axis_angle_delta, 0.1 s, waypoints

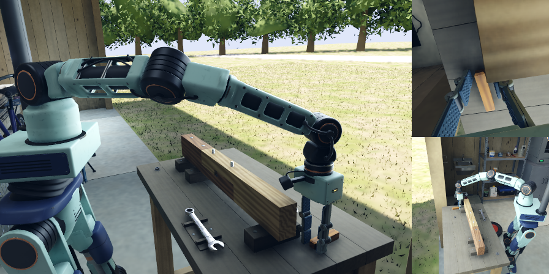R 670 -203 23, 0 0 -100, -41 91 0, 36. Base. Camera 367 -830 492, 7 95 -29, 99 -9 -4

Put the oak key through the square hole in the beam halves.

position: 0.0 0.0 0.1; gripper: 0.0
